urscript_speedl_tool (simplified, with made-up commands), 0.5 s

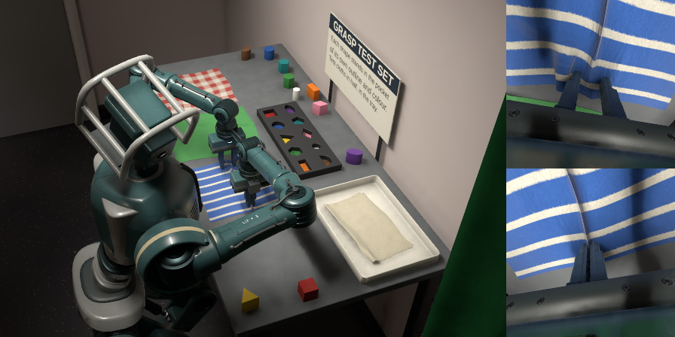R -5 1233 1260, 0 100 1, 95 0 33, 2. L -79 1233 1439, 0 100 0, -94 0 -35, 29. Base. Camera 1247, 0 66 75, 100 0 0

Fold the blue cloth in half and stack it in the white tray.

right: speedl(in_tool([0.000, 0.000, 0.000, 0.00, 0.00, 0.00]), a=5)
right: rq_move(255)
left: speedl(in_tool([0.000, 0.000, 0.000, 0.00, 0.01, 0.00]), a=5)
left: rq_move(237)
set_base([0.000, 0.000, 0.000])
